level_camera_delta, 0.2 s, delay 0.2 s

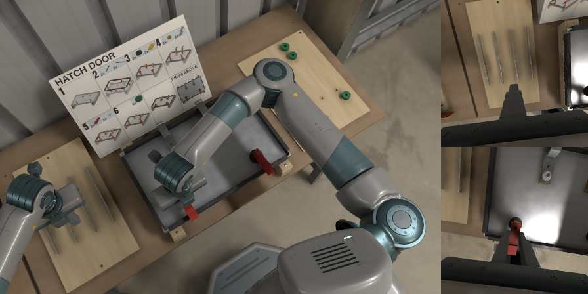R -99 1066 263, 0 100 0, 83 0 55, 23. L -385 1033 206, 0 100 0, 85 0 53, 0. Base. Camera 1169, 0 93 37, 100 0 0

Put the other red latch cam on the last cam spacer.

R500508500500500500478 L500500500500500500501 B500500500
